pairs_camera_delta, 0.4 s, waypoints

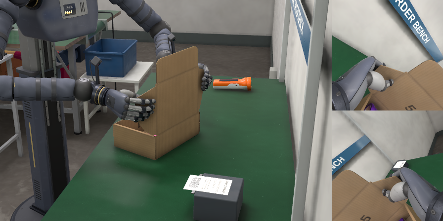R -46 -25 1461, 96 8 25, 21 37 -90, 4, tips 16 36 124, 21 54 124, 4 56 125, -13 55 123, -27 62 109. L 117 -105 1664, 8 53 -85, -100 2 -8, 9, tips 16 -34 125, 21 -58 126, 4 -59 125, -13 -59 122, -27 -62 109. Base. Camera 1478, -1 -93 -37

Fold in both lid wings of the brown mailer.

R: position x=-2 y=+3 z=+8 rotation rx=-0.1 ry=+14.9 rz=+8.6 grip=+1 thumb thumb_x=-1 thumb_y=+0 thumb_z=+0 index index_x=+0 index_y=+1 index_z=+0 middle middle_x=+0 middle_y=+1 middle_z=+1 ring ring_x=+0 ring_y=+0 ring_z=-1 little little_x=-1 little_y=+1 little_z=+0 | L: position x=-6 y=+3 z=+3 rotation rx=+2.2 ry=-16.0 rz=-5.9 grip=-1 thumb thumb_x=-2 thumb_y=-2 thumb_z=-1 index index_x=+1 index_y=+0 index_z=-1 middle middle_x=+0 middle_y=+0 middle_z=+0 ring ring_x=+0 ring_y=+0 ring_z=+0 little little_x=-1 little_y=+0 little_z=+1 | base forward=+0 left=+0 turn_left=+0.0
